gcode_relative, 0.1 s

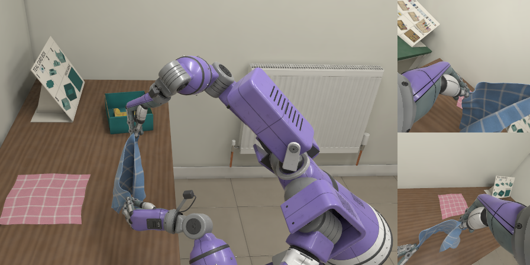R 582 -94 365, 11 24 -97, 77 -63 -7, 0, tips 14 47 124, 23 51 126, 5 52 128, -13 47 122. L 592 43 221, 46 -87 -19, -89 -46 -1, 0, tips 16 -43 125, 22 -51 126, 8 -50 126, -13 -47 122. Base. Camera 520 969 1051, -10 -84 -54, -99 8 6

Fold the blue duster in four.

T1 G91 G1 X-3.1 Y-1.1 Z-1.4 A-0.9 B-0.3 C3.3 S0.0
T2 G91 G1 X-4.2 Y2.8 Z2.5 A1.1 B0.5 C-1.4 S0.0
